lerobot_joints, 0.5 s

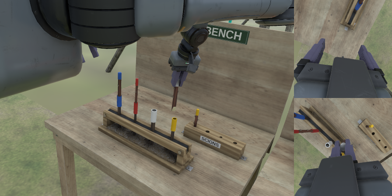R joints 94 33 -103 96 -59 1 101, 546 -86 283, 17 29 -94, 80 -59 -4, 15. L joints 71 70 -72 103 -73 11 48, 476 323 298, 11 -41 -91, -97 -25 0, 94. Torso joints 569. Base. Camera -220 -513 627, 73 53 -43, 61 -79 6
{"right_j1.pos": 93.9, "right_j2.pos": 32.6, "right_j3.pos": -102.8, "right_j4.pos": 96.2, "right_j5.pos": -59.2, "right_j6.pos": 0.6, "right_j7.pos": 100.7, "right_grip.pos": 16, "left_j1.pos": 71.3, "left_j2.pos": 69.6, "left_j3.pos": -71.9, "left_j4.pos": 103.1, "left_j5.pos": -73.4, "left_j6.pos": 10.9, "left_j7.pos": 47.8, "left_grip.pos": 100, "t1.pos": 568.9, "forward.pos": 0.0, "left.pos": 0.0, "turn_left.pos": 0.0}

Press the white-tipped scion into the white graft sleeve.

{"right_j1.pos": 98.6, "right_j2.pos": 29.1, "right_j3.pos": -104.4, "right_j4.pos": 98.8, "right_j5.pos": -60.7, "right_j6.pos": 9.9, "right_j7.pos": 87.5, "right_grip.pos": 0, "left_j1.pos": 71.2, "left_j2.pos": 69.6, "left_j3.pos": -71.6, "left_j4.pos": 103.2, "left_j5.pos": -73.7, "left_j6.pos": 10.9, "left_j7.pos": 47.9, "left_grip.pos": 100, "t1.pos": 567.7, "forward.pos": 0.0, "left.pos": 0.0, "turn_left.pos": 0.0}
